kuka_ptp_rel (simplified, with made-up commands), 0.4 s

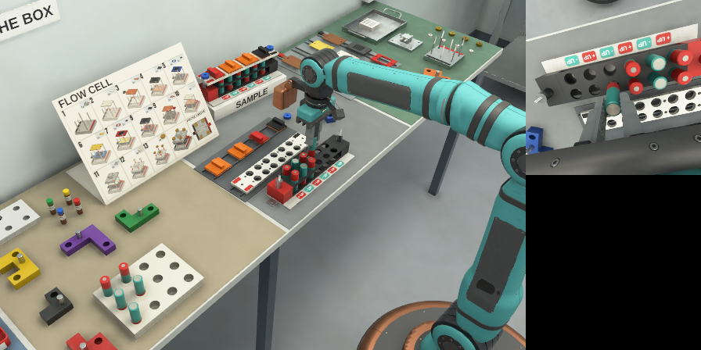R joints -13 -1 104 0 77 -5, 625 127 113, 0 0 -100, -30 95 0, 20. Camera -273 859 1030, 62 -40 -68, -51 -86 3

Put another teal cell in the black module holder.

PTP_REL {A1 -0.09, A2 0.09, A3 0.20, A4 0.00, A5 -0.29, A6 0.09}
GRIP(11.8)
